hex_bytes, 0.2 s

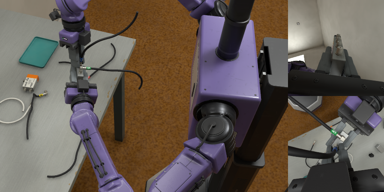R -176 896 857, 1 98 -21, -48 -18 -86, 16. L -180 940 856, -20 0 98, -95 -26 -20, 24. Camera 2049, 3 78 63, 100 -4 0

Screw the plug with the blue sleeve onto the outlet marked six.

80380A80181B7FF797D5B8008007FF800800800FEE
